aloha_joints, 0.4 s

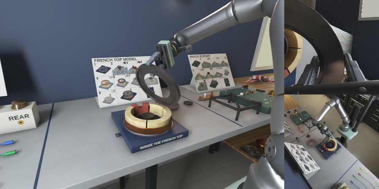R joints 47 31 52 94 35 87 -24, 485 99 1128, -30 83 -47, -16 44 88, 45. Torso joints 474. Base. Camera -40 387 1236, 85 -40 -34, -43 -90 1
[0.821, 0.541, 0.908, 1.646, 0.610, 1.513, -0.419, 0.41, 0.474, 0.000, 0.000, 0.000]

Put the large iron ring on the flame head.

[0.733, 0.424, 0.891, 1.736, 0.522, 1.357, -0.371, 0.27, 0.474, 0.000, 0.000, 0.000]
